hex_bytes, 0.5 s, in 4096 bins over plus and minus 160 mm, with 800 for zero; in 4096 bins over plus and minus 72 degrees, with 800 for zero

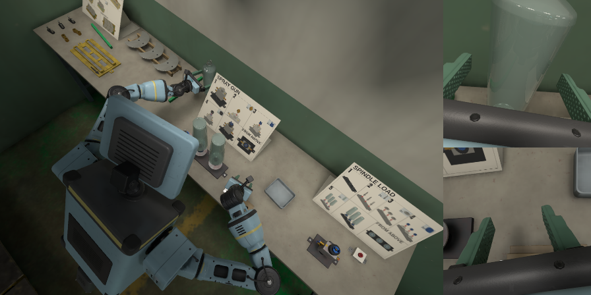R 184 1067 339, 38 72 58, 83 1 -55, 60. L -14 1053 957, 76 18 62, 63 0 -78, 108. Base. Camera 1190, 6 90 44, 100 -7 0

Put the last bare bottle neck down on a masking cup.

8008008008008008007358028009B3800800800240800800800
